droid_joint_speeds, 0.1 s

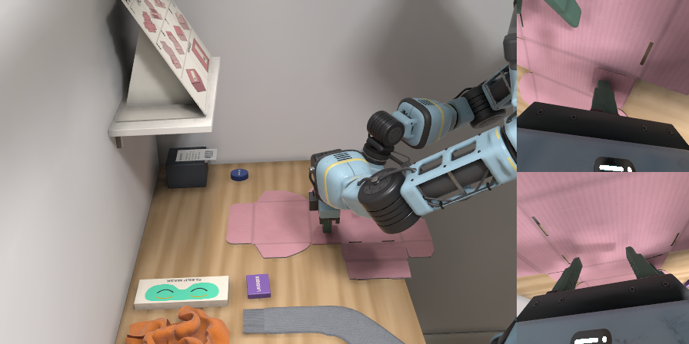R joints 44 33 -54 102 36 -79 30, 459 -160 819, 30 12 -95, -37 93 0, 80. L joints 67 6 -79 64 61 -64 76, 505 -37 802, 11 -29 -95, -34 89 -31, 0. Torso joints 503. Base. Camera 79 1449 1716, 34 -83 -44, -93 -35 -5

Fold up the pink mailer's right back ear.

[0.38, -0.09, 0.08, -0.73, 0.37, -0.13, -0.51, 0.63, 0.00, 0.00, 0.00, 0.00, 0.00, 0.00, 0.00, 1.00, 0.001, 0.000, 0.000, 0.00]
